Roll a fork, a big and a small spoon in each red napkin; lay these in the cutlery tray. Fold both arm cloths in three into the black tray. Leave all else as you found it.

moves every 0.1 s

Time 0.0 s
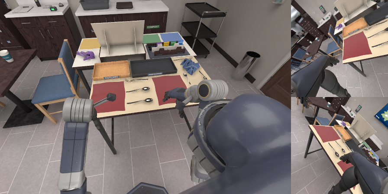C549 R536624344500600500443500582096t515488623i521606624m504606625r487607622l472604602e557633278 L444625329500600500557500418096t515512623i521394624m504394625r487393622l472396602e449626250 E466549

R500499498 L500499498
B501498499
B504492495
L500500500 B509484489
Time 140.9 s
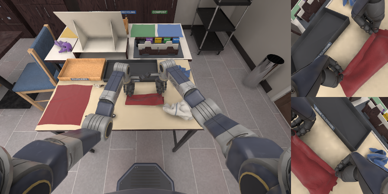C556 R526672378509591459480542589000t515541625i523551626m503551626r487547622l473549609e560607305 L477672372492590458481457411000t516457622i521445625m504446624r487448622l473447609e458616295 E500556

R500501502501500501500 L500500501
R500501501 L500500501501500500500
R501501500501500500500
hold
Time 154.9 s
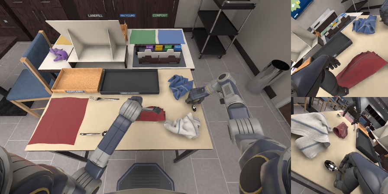C556 R578677359500600500400500501008t517531606i518563608m506543575r490540566l478539559e589611290 L494658336500600500497500400074t515498625i521409625m504408626r487408621l472408608e449634249 E500556

R499502499 L514502497501499499500
L506501498
R499499499 L501500499500500500500
hold
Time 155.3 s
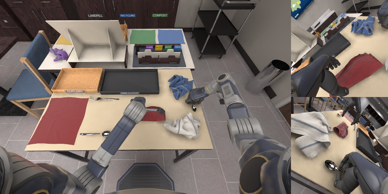C556 R578678359500600500400500501007t517531606i518563608m506543575r490540566l478539559e589611290 L497659336500600500498500400075t515498625i521409625m504408626r487408621l472408608e450634251 E500556

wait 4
L498499499
hold
hold
hold
Rt500504500i500495500
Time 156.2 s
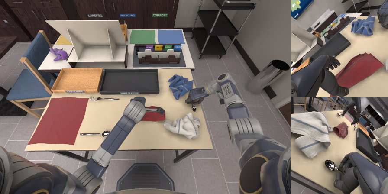C556 R578678359500600500400500501007t517531606i518563608m506543575r490540566l478539559e589611290 L497658336500600500497500400075t515498625i521409625m504408626r487408621l472408608e450634251 E500556

hold
Rt500504500i501494500
Ri501494500
Rt500502500i501494500
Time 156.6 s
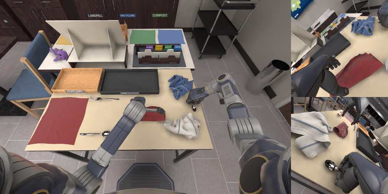C556 R578678359500600500400500501000t517535606i519557608m506543575r490540566l478539559e589611290 L497658336500600500497500400075t515498625i521409625m504408626r487408621l472408608e450634251 E500556

Rt500502500i500495499
Rt500498500i500499499
Rt500500499i500498498m500500499r500500499
Rt501503497i501496497m500500497r500500497l501500497
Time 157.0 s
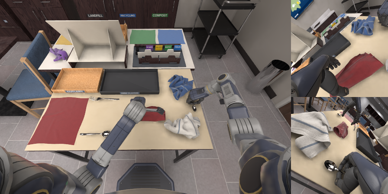C556 R578678359500600500400500501000t517535606i519553608m506543574r490540566l478539559e589611290 L497658336500600500497500400075t515498625i521409625m504408626r487408621l472408608e450634251 E500556

hold
Rt501504498i501496499m500500497r500500497
Rm500500497r500500497l501501497
Rt500504499m500500497r500500497
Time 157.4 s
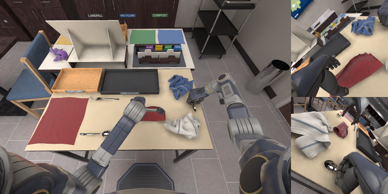C556 R578678359500600500400500501000t518536605i520552607m506543571r490540563l479539556e589611290 L497658336500600500497500400075t515498625i521409625m504408626r487408621l472408608e450634251 E500556

Ri500496498m500500497r500500497l500500498
Rt500503499m500500497r500500497l500500498
Rt500502500i500498499r500500499
Rt500497501i499505500m500500502r500500502l500500502
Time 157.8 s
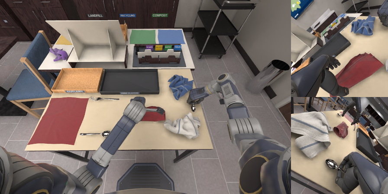C556 R578678359500600500400500501000t518538605i519550607m506543567r490540559l479540553e589611290 L497658336500600500497500400075t515498625i521409625m504408626r487408621l472408608e450634251 E500556

Rt500492501i499512500m500498504r500500504l500499505
Rt500491502i498514500m500500507r500499504l500499505
Ri499510501r500500502l500500504
Rt500497500r500500502l500500502
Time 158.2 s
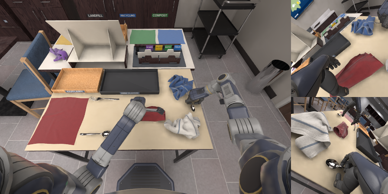C556 R578678359500600500400500501009t518530607i518564607m506543573r490539564l479539558e589611290 L497658336500600500497500400075t515498625i521409625m504408626r487408621l472408608e450634251 E500556

hold
hold
Rr500501501
hold
hold
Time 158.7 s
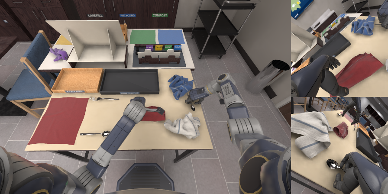C556 R578678359500600500400500501010t518529606i518565608m506543574r490540565l478539559e589611290 L497658336500600500497500400075t515498625i521409625m504408626r487408621l472408608e450634251 E500556

R498499499500498500500
R497498499501497500500i500499499
R496498500501496500500t500503500i500497499m500500499l500500499
R495498499500495500500t500501500i500498500m499500500l501500500
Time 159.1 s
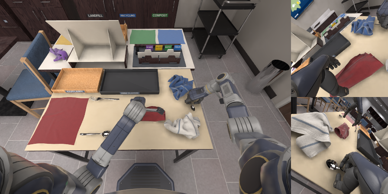C556 R577678359500600501400500496008t518530606i518563607m506543574r490540566l478539559e589610291 L497658336500600500497500400075t515498625i521409625m504408626r487408621l472408608e450634251 E500556

R495497499500495500500t500502500i500498500m500500499
R496498499500496500500t500500501i500500501m500500501l500500501
hold
Rt500499500
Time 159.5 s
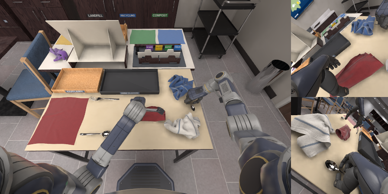C556 R576677359500600500400500491008t518531607i518563608m506543574r490540566l479539560e588609293 L497658336500600500497500400075t515498625i521409625m504408626r487408621l472408608e450634251 E500556

hold
Ri500500499
Rt500504500i500496500
Rt500502499i500497499m500500499l500500499
Rt500503500i500497500m500501500l501500500
Rt500500499i500498499
Rt500502499i501496498m500500498r500501498l500501498
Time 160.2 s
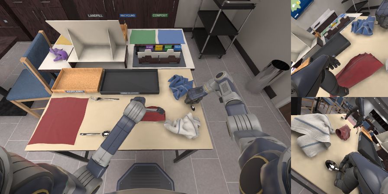C556 R576677359500600500400500491004t518533606i518560608m506544574r490540566l479539560e588609293 L497658336500600500497500400075t515498625i521409625m504408626r487408621l472408608e450634251 E500556

Rt500499500i500499500m500500501r499500500l499500500
Rt500501500i500498500m500500499r500500499l500500499
Rt500502501i500498501m500500501r500500502l500500501
Rt500504501i501496501r500500501
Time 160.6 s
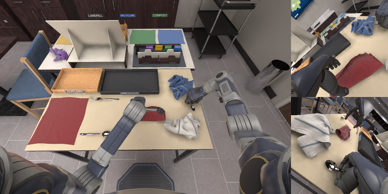C556 R576677359500600500400500491000t518535606i519557608m506543573r490540566l478539559e588609293 L497658336500600500497500400075t515498625i521409625m504408626r487408621l472408608e450634251 E500556

Rt500504501i501496501
Rt500503500i501495500
Rt500500499i500498500
Ri500498498
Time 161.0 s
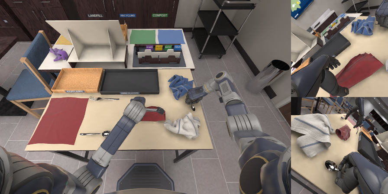C556 R576677359500600500400500491000t518537606i519554609m506543574r490540566l478539559e588609293 L497658336500600500497500400075t515498625i521409625m504408626r487408621l472408608e450634251 E500556

Rt500502498i500497497m500500497r500500497l501500497
hold
Rt500504499i500497499m500500497r500500497
Rm500500497r500500497l500500498
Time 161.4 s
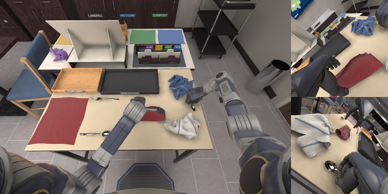C556 R576677359500600500400500491000t517537606i519553607m506544571r490540563l479539557e588609293 L497658336500600500497500400075t515498625i521409625m504408626r487408621l472408608e450634251 E500556

Rt501503499m500500497l500500498
Rt501503498i501496498m500500497r500500497l500501498
Rm500500497l500501498
R499498499m500500497r500501498l500501498 L500501499
